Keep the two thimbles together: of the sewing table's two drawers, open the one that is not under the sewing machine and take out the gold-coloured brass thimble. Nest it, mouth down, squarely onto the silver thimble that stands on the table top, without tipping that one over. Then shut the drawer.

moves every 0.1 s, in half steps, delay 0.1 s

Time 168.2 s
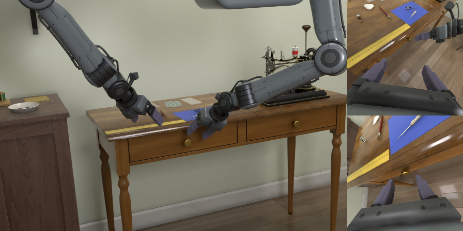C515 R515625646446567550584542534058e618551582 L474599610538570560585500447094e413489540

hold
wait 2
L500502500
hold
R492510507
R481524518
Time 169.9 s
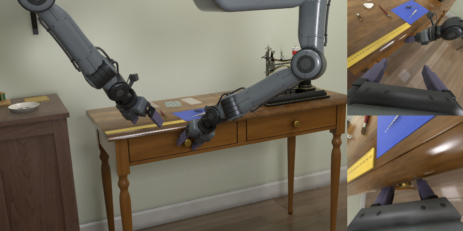C515 R504637655446567551584543533058e603554593 L474600610538570560585500447094e413489540

hold
R500500500500500500460
R500500500500500500460
R500500500500500500460
R500500500500500500460
R500500500500500500460
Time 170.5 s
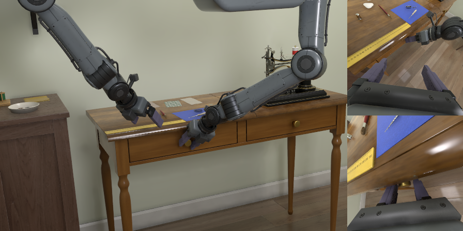C515 R504637655446567551584543533029e603554593 L474600610538570560585500447094e413489540

R502502499499500498490
R503502492499500498490
R512502470500500500490
R525502441
R534502414e533488445
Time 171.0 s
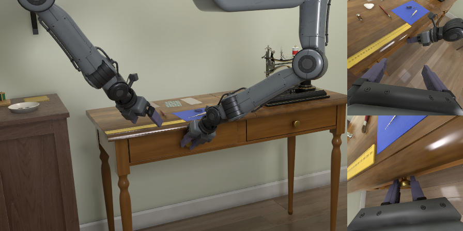C515 R506637650446567551584542533029e606554589 L473600611538570560584500447094e413489540

R539502406e535484440
R538502404e536482443
R539502406
R539502406
R539502406
